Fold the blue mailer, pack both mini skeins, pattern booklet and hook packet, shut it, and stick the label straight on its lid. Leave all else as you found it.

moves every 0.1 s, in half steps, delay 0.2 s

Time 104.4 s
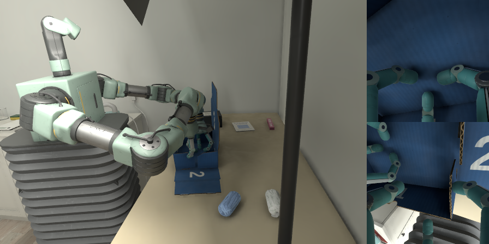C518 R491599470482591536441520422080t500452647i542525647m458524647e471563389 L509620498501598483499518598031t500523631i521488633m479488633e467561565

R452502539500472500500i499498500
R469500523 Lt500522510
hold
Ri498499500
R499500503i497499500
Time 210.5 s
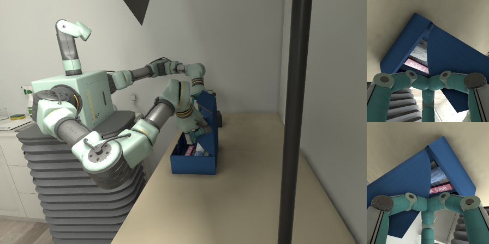C518 R503580450520582554405529491000t500493632i506502632m495503632e447560369 L514580514500582443587471459000t500507630i506498630m494497631e465527599

R492492462t500511491i484492486m515492487 L505492537
R490486444500498500500t500513490i483491485m517491485 L510484556500504500500
R485472426500490500500t500514489i481490483m518490483 L510474573500510500500t500499501i499500500m501501500
R479464413500482500500t500511492i484492487m515492488 L510464587500520500500t500499498i497501496m503502496
R480462408500472500500t500507495i490495492m509494492 L510462592500528500500t500494494i490505491m510506490
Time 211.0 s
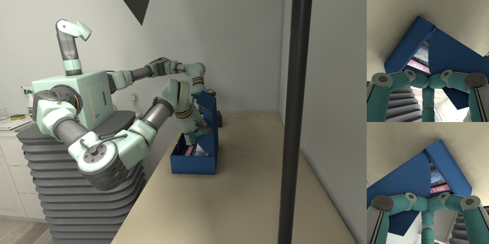C518 R502579445520582554405529491000t500493632i506502632m495503632e446559368 L515579519499582443586471458002t500510632i508496632m492496633e464527601

R482468418500470500500t500502498i496498497m504497497 L510468580500530500500t500489490i485509485m516509484
R490480444500476500500t500501498i498499498m502498498 L507480553500522500500t500492494i489507490m512507489
Rt500501498m502498498 L503490527t500497498i494503496m506503495
Lt500501501i499500500m501500500
Rm502498498 Lt500502501i501499501m499499501
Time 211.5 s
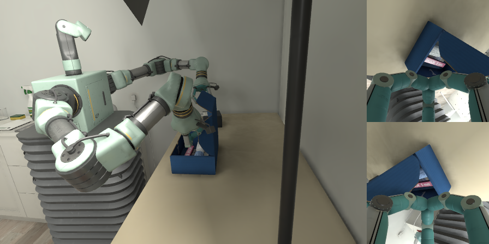C518 R498574430511582557407529476000t500491633i506503633m494503632e439554361 L517574534490582443579471445000t500508630i506498630m494498630e461525603

hold
Ri498498498
R509496499496490498500t500498499i502501499m498501499 L509496496502512496500t500503501i504498501m497498501
R521494496493476493500t500487501i513507501m487507501 L522494493504526492500t500513503i513492502m488492502
R534494494489462491500t500481501i518510500m482510500 L538494489506540487500t500520502i519488502m481488502
R543494493487452487500t500480501i519512501m480512501 L547494488506550484500t500518501i518489501m482489501
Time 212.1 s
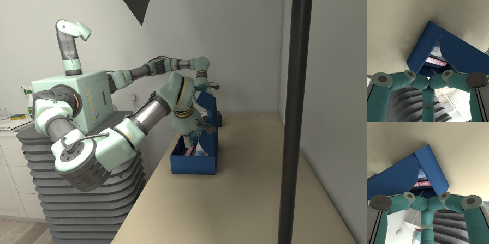C518 R498574429510582556408529474000t500491632i507503632m493503632e439554361 L517573535490582444577471444002t500511631i508497631m492497631e462525603

R548492492487448487500m487508500 L551492486508554483500i511493501
R548490492486446486500 L551492486509556482500i505497500
R548490492486446486500t500499500i502502500m498502500 L551490486509558482500i501499500m499499500
R548490492486446486500 L551490486509558482500
R548492497486446486500t500501499 L550490481509558482500
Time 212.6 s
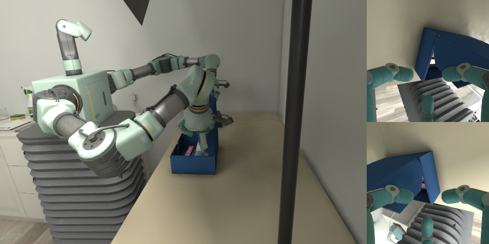C518 R507573428499586551422532446047t500468633i527515633m472515632e449550368 L526573533481586452553468422047t500532633i528484633m473484633e472522589

R550492503486446486500 L549492477509556482500t500499500i499500500
R545492521488456489500i499500499m501500500 L537492461506548484500
R538492542492468491500i499500500 L523492444504534488500
R526494554 L506494436503520493500
R518494560498492497500 L496494436502510496500
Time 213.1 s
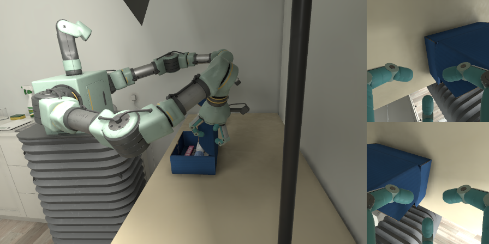C518 R517572427491591541450531419047t500469632i528516633m472516632e460545381 L537572529476591466516469406047t500531633i527484633m473484633e481519566

R508496552 L485496445
R499498549 L477498455
R491498544 L470498462
R487498542 L469498468
R487498542 L471498467
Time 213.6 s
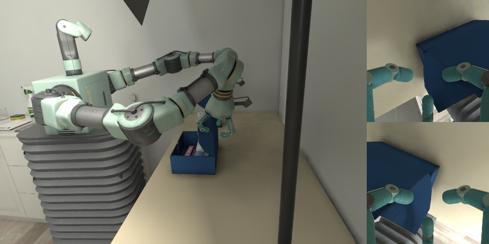C518 R521571437489592538458530415046t500469632i527516633m473516632e466543390 L537571518475592469506470405047t500531633i527484633m473484633e483518557

R489498541 L472498466
R489498541 L471500464
R489500541499500498500 L471500464499500498500m500501500
R483502535499500496500 L470504472499500496500e494498516
R475506531499500491500 L463508481497500492500i498501499m500502499e490496533
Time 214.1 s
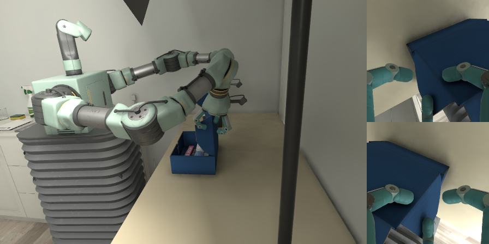C518 R519572445490592538458531415046t500469632i527516633m473516632e467544393 L532571511476592469506470405047t500531633i527484633m473483633e482517560

R467510522498500487500m499497501 L460512490497500488500t500498499i495503498m504505498e485500550
R462514515497502485500 L457514497496500486500t500497499
R460518512496502483500m499496501 L458516502496500483500
R461520509496502483500m499496501 L458520506496500483500t500499499i499501500m502504499
R462524508498500482500m499495500 L461524507495500482500i501499500
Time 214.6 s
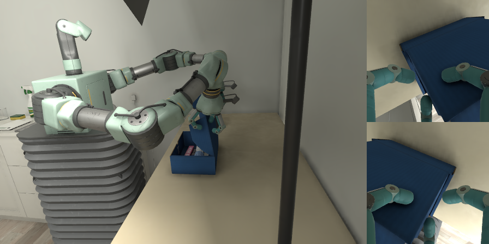C518 R515573451495593537460532414047t500469632i527516633m474518632e466548391 L526573508481593468504468405042t500530632i523486631m475482632e480516568

R462524508498500482500 L461526507495498482500i502499501m500503500
R464528507498500482500m499495500 L463530505495500482500t500501501i503499501m499502501
R467528508498500482500 L464532504498500482500i502499501
R468530507497500481500 L466534503498500482500m498502501
R470532505497500481500 L469534504497500481500
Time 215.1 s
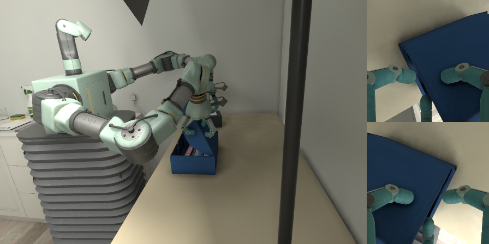C518 R508578452506594535463534414047t500469632i527516633m473516633e462555386 L520577509492593465501465406041t500529631i524486632m476483631e475519581

R474534505497500481500 L471536503497500481500i501499500
R476536504497500481500i498499499m501498500 L473538503496500479500
R479538504497502481500t500502500i495497498m505498498 L478540503497500481500
R481538503497502481500e478556500 L481542503497500481500
R483534497495502482500 L486536507496500483500
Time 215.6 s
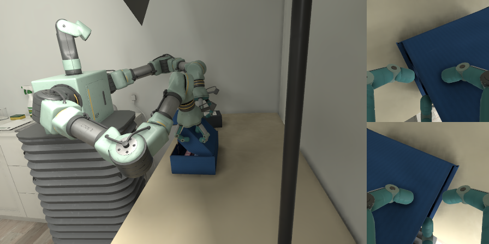C518 R503584453518593533468537413047t500469632i527516633m472515633e458563383 L514584510504593463496463407044t500530632i525485632m475482632e472523589

R486528490497500485500i500500499m502497499 L489530512497500485500
R491518487498500489500i502501500m501497499 L494520513498500489500
R493510490m500498500
Rt500499500i504502502m498501501 Lt500499500i499501500m501502500
Lt500500501i501500500m499500500
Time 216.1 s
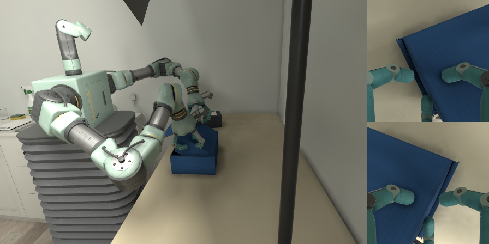C518 R501591453528591531472538412041t500470632i523513631m476515632e453571382 L512590512514591461492462408045t500531632i526485632m474484632e468527595

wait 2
Rm499500500
R499496498t500498502i503502502m497501502
R500480493t500493509i510506512m490506512
R500456486t500481514i513508513m487508513
R494430487495506503500t500485512
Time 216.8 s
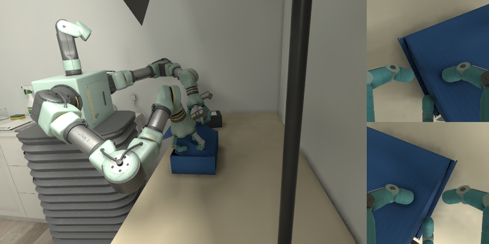C518 R500591452529591530472538412046t500469632i527516633m473516633e452572381 L512591512515591461491462408046t500531633i527485632m473485633e468528595

R483414492491512508500t500492505i505503504m494503504
R468416509487520516500t500498502
R458430523483526521500t500501500m499500501
R449444536479530523500
R448450541478532524500
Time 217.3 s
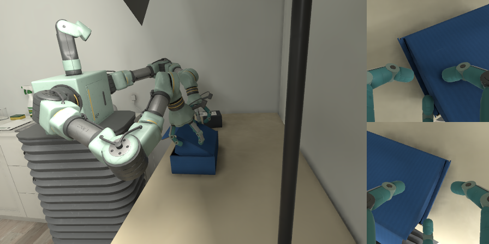C518 R499580450527593526467534412078t500453647i540524646m459524646e456558379 L512591512515591461491462408046t500531633i527485632m473485633e468528595

R447452543478534524500 Lt500500499
R448454544479534526500
R455468559479530523500
R468484574483526521500 Lt500499500
R486504591e540470603
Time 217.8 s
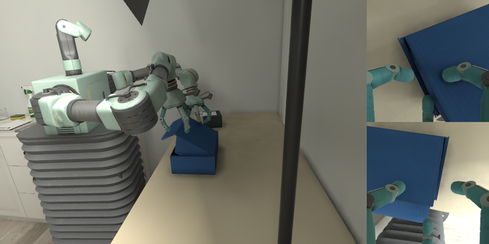C518 R489570458515599508444515418078t500453647i541524646m459524647e465532388 L512591512515591461491462408046t500532632i527485632m473485633e468528595

R503522599e540506608
R511534589499504503500e534528591
R511542572e526538572 L499496498
R507540543e516540542 L512482507
R504538521e510542522 L529466512500498500500
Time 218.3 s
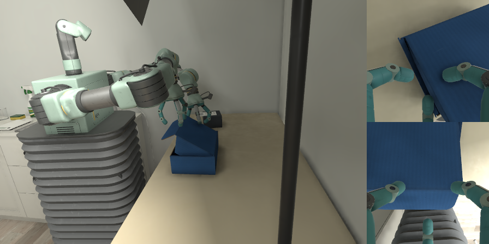C518 R486571474506600498434503425078t500453647i541524646m459524647e472524407 L512591512515591461492462408046t500532632i527485632m473485633e468527595

R501526504e504532507 L559462499496494501500
Re502522503 L587474476489488502500
L607492451486484504500
R499502498 L616504435484480506500
R499500498500500500500 L617508430484480506500
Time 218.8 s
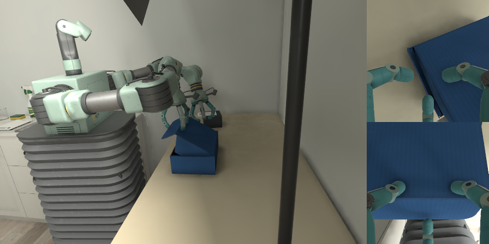C518 R487578480506600499434503425078t500453647i541524646m459524647e474530412 L520587513515590460494460409045t500531632i527485632m473485633e469526593

L616512428484478506500
L613512428483478504500
L608516424483478504500
L587528414485482503500
L560544403489486502500
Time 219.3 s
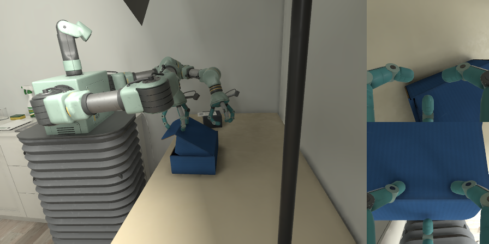C518 R488578480506600498434503425078t500453647i541523646m459524647e474530412 L543589500517586452508451413045t500531632i527485632m473485633e480532575

Ri499500501 L524560395493490500500
L495570391
L474574395
L462570403
L456556423
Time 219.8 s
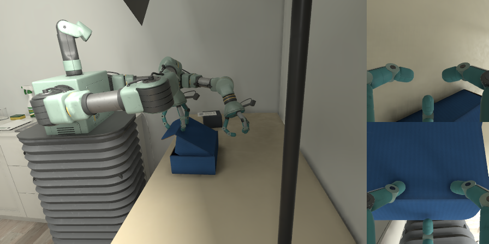C518 R488578480506600498434503425078t500453647i541523647m459524647e474530412 L555598481520583448517445418045t500531632i527485632m473485633e486541553

Ri499501500 L453540447
L452524467
L453516480
Ri500502500 L463510488
L477504494
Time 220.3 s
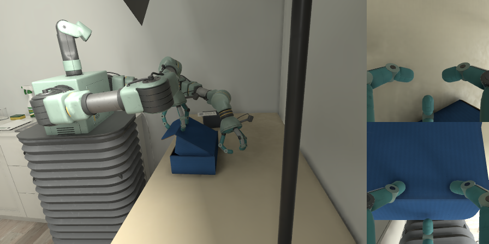C518 R488578479506600498434503425078t500453647i540523647m459524647e474530412 L547609466521583448517445419045t500531632i527485632m473485633e486547547

hold
hold
Ri500499500
hold
R500498500498500494500
R503502498498500482500m501499500
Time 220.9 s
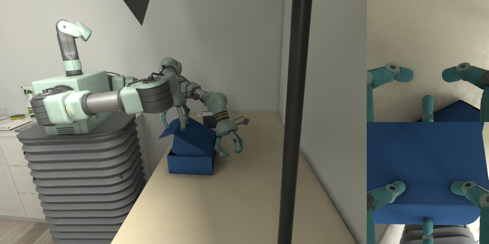C518 R488578480506600498434503425078t500453647i540524647m459524647e474530412 L543610465520583448517444419045t500531632i527485632m473485632e486548549

R508506497496500472500
R514508496495500470500m502499500
R521510496496500476500
R527512494 Lm499499500
R530514495499500496500m504498500
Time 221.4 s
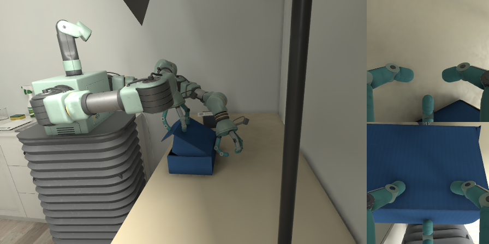C518 R489579479518598496435509425079t500453647i540524647m457524647e474530412 L543610465520583448517444419045t500531632i527485632m474485632e486548549

R532516493501500504500m505497499
R532516493502500511500m507496499
R529518493503500515500m508495499
R523522495m509494500
R511526495500500500500m510493500
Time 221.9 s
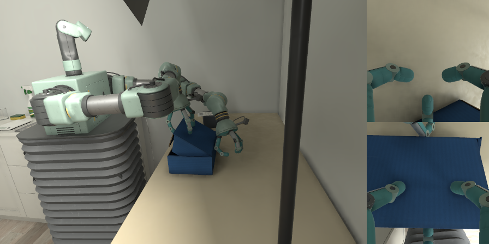C518 R495582478518598496435509425082t500453647i540524647m455527646e474533412 L543610465520583448517444419045t500531632i527485632m474485632e486548549

R499530498497500488500m510493500 Lm498499500
R488530501496500479500m511492500
R481528503495500474500m511493500e500528500 Lm497499501
R476528504496500472500
R478524503495500474500m511494499
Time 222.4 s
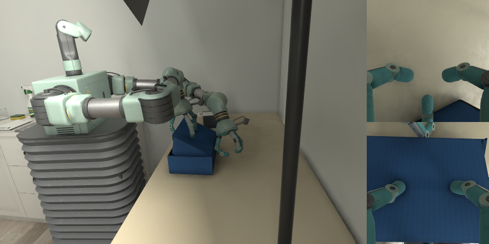C518 R496587478520598495435510425080t500453647i541523647m457525646e474538412 L543610465520583448517444419045t500531632i527485632m474485632e486548548

R482516502t500500499i499501499m510494499
R489508502499500491500i499502499
hold
Rt500502500i497502500
hold
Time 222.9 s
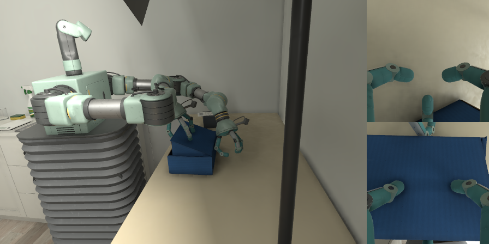C518 R494591478533594493437517424079t500452646i543523646m461523646e475540413 L543610465520583448517444419045t500531632i527485632m473484633e486548548

hold
R488506501499500503500t500503500i496502500m507496499 Lm497500499
R478510503499500506500i495502500m506496500
R472514504503500515500
R467514505505500526500 Lm499500500
R472516504508500538500t500504500i494503500m507496499 Lm501500500
R478516503508500545500 Lm502500500
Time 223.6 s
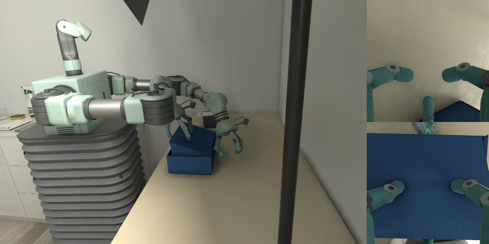C518 R492591479532594493437516424080t500452646i543523646m459523647e475540413 L543611465520583448517444419047t500531632i527485632m471484632e486548549

R484518501510500551500i494501500m506496499
R487520502511500553500t500506499i491497499m510494498
R491526501510500551500t500510499i487494499m515491497
R496528501509500542500m515492497
R497524499505500530500i492497500m510495498
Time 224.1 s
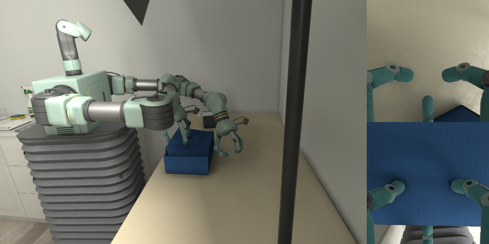C518 R488594480506600499434503425080t500453646i542523646m456525647e474544412 L543610465521583448517444419046t500530632i527485632m472484632e486548549

R496514501t500499500i500501500m500501500
Rt500497501i504503501m495503502
Rt500495501i505503501m494504502
Ri506504501m495503501
Rt500495501m496502500
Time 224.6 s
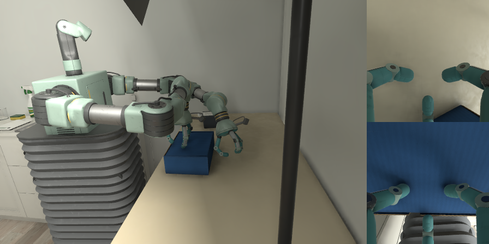C518 R487598480488599502434494425060t500460645i532518645m467519645e474548412 L543610465520583448517444419046t500530632i527485632m473484632e486547549

Rt500495501i506504501
Rm498501500 Le498520494
Le495536496
Rt500495501i505503501m499501500 Le492554496
Rm499501500 Le490564492
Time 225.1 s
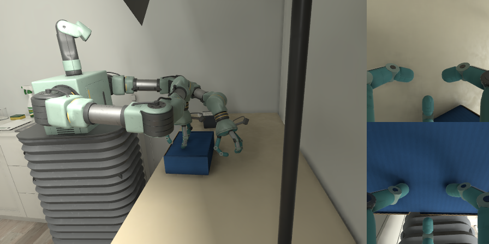C518 R487598480488599502434494425067t500459646i534520645m462522646e474548412 L543610465521583448517444419046t500530632i527485632m473484632e486548549

Rt500495501i505503501 Le489566488
Le488560486
Le486560483
Rm499500500 Le486558478
Le485558474
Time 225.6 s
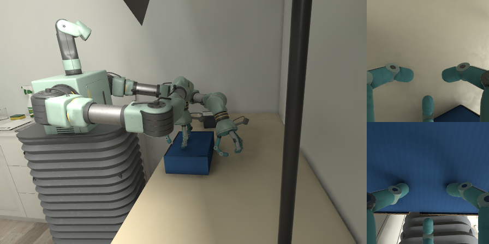C518 R487598480488599502434494425069t500459646i535520645m461523646e474548412 L543610465520583448517444419046t500530632i527485632m473484632e484559548

Le484554472
R499506498 L502496503t500497500i496502500m504502500e486546468
R509506496e498518504 L519492514t500491500m508505500e495522470
R521506491 L538482528m504502500
R533506488t500495501 L551464548t500495500i496502500m504502500
